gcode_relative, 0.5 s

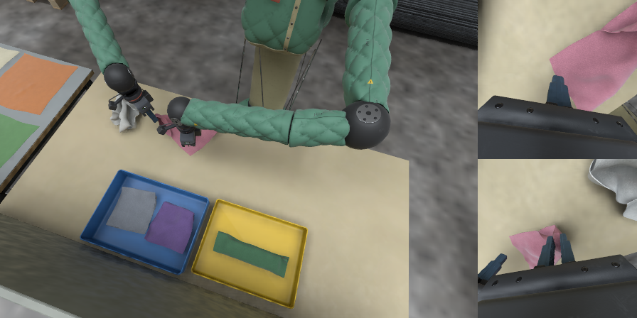R 607 -381 83, 1 24 -97, -51 -83 -21, 13. L 656 -190 73, 0 0 -100, -93 -36 0, 0. Base. Camera 988 84 847, -39 -9 -92, -31 95 4

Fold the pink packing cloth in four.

T1 G91 G1 X2.1 Y1.9 Z7.5 A-0.6 B0.2 C-2.2 S6.6
T2 G91 G1 X1.0 Y3.9 Z9.3 A0.0 B0.0 C0.6 S0.0
